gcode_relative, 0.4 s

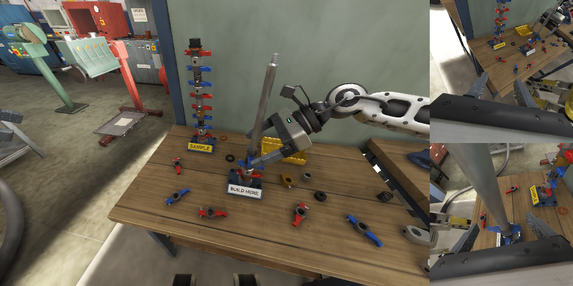R 406 -104 184, 3 76 -64, 100 -4 0, 101. L 337 372 304, 44 -63 -64, -82 -57 0, 56. Base. Head 0 42. Camera 124 0 450, 75 0 -66, 0 -100 0

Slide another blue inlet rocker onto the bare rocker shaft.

T1 G91 G1 X-0.5 Y-0.2 Z-17.7 A0.0 B-0.1 C-7.1 S101.1
